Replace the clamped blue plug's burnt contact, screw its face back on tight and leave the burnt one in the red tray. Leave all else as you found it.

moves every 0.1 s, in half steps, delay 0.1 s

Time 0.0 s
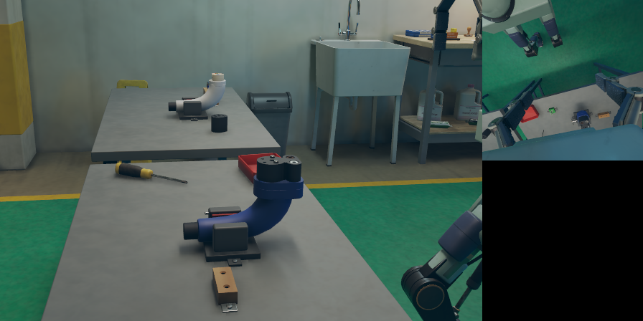C518 R603531510501600501515500401138e670446562

hold
B503500500
B511498500
B522496500
B533495500
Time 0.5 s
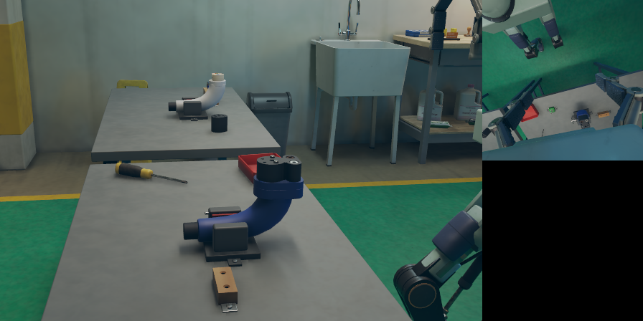C518 R600531510501600501515500401138e668446562

B542493500
B550492499
B557491499
B562490500
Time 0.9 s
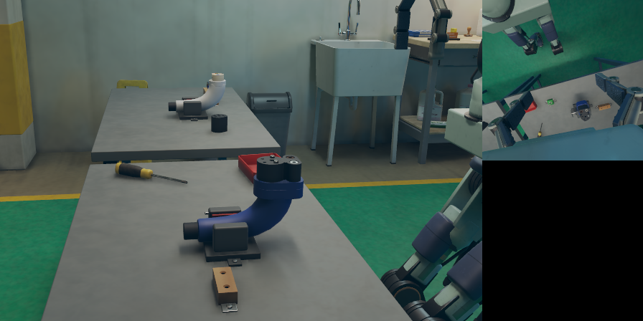C518 R580531510501600501514500401138e651446562

B564489500
B565489500
B565490499
B562490499
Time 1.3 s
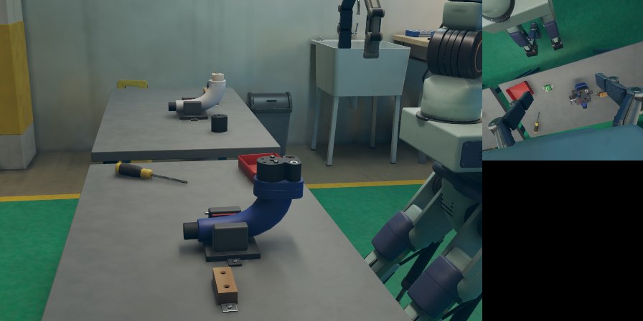C518 R552531510501600501514500401138e622446562

B557491500
B551492500
B543493500
B534494500
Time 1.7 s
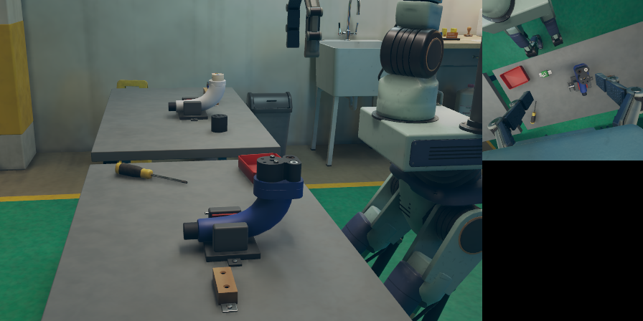C518 R527531510502600501514500401138e597446562

B524496500
B513498500
hold
hold
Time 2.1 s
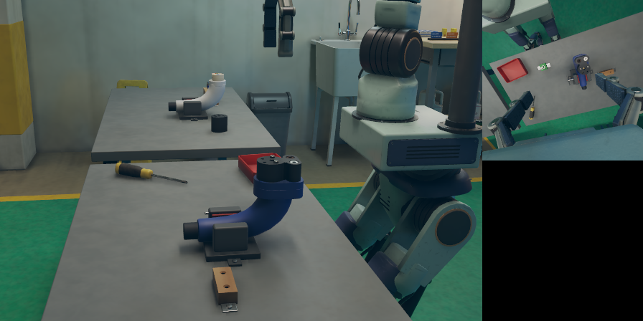C518 R518531511502600501514500401138e585446562

hold
hold
hold
R482488514500490500460
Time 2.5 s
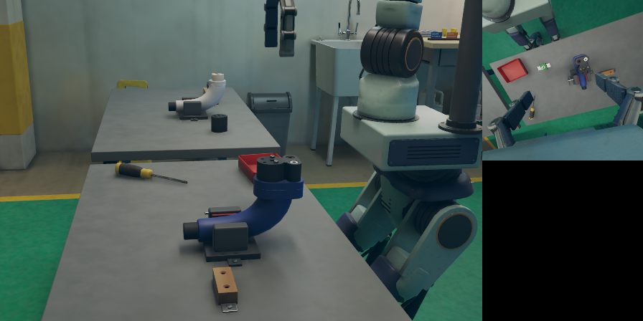C518 R518531511501600501514500401138e586446562

R462480531500476502460
R441484547498462504460
R427498557498450504460
R419516563498442504460
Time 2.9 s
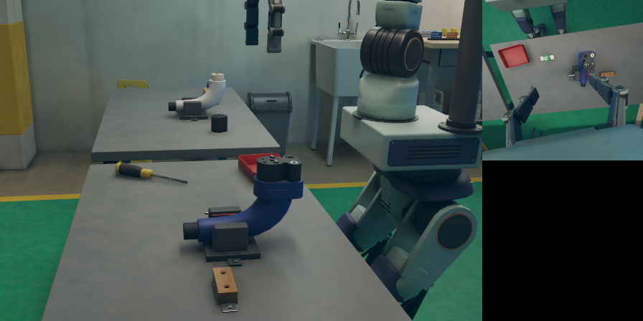C518 R509528518500600500535500406109e584446562

R415532567498438504460
R413538569498436506500
R413542569496434506500
R415544569496434506500
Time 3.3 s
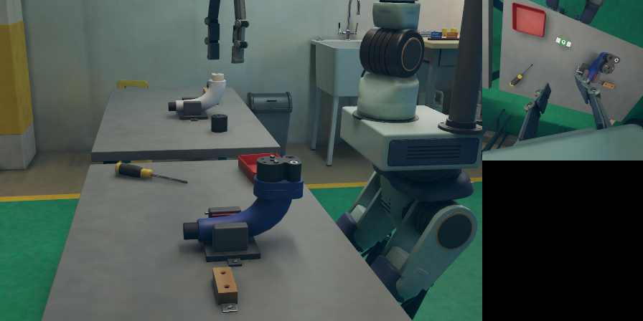C518 R490535532498600497574499432062e576446556

R415542567496436504500
R415542567496436504500
R415542567496436504500
R415542567496436502500
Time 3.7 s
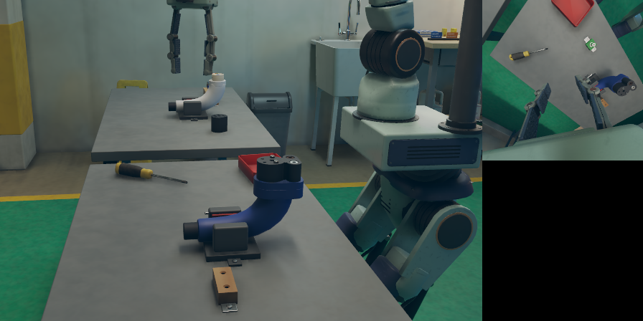C518 R471544547499600492597499475062e559450550

R415544567494434502500
R415544565494434502500
R415544567494436500500
R415546565496434500500
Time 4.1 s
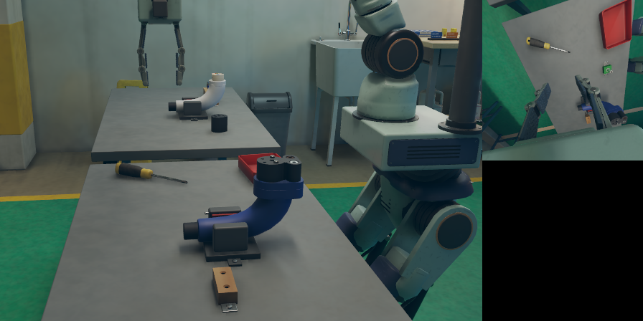C518 R453553562504599488597499524062e536460552

R419552563496436500500e403588539
R429564555494438498500e411598541
R439582547496440498500e421602541
R452598537496444498500e438598535
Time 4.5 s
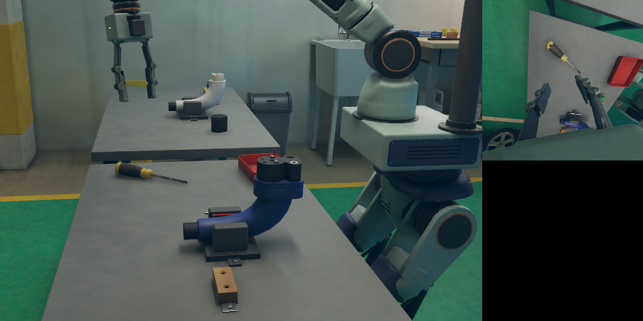C518 R436566575512598487575499566062e513480561

R466606526496448500500e450590525
R474604518498456500500
R480594514500462500500
R484574510500470500500
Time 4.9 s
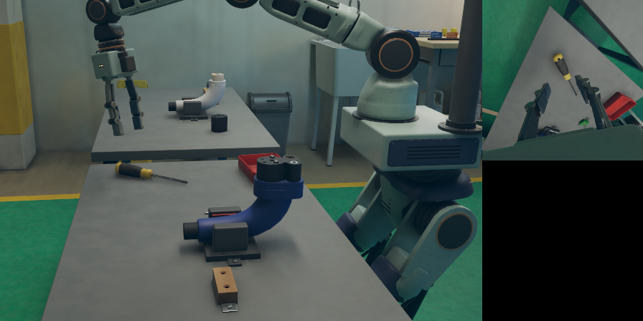C518 R429588581518598491547500588062e501501568

R488554508500478500500
R494528504
hold
R500498500500500500500
